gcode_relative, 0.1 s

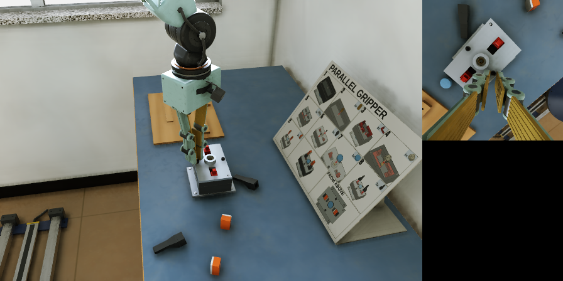R 739 233 99, 1 0 -100, -81 -59 0, 13. Camera 628 -513 710, 16 78 -60, 98 -20 1

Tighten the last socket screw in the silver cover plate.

G91 G1 X-1.0 Y-1.4 Z-0.6 A0.1 B0.4 C8.8 S12.7
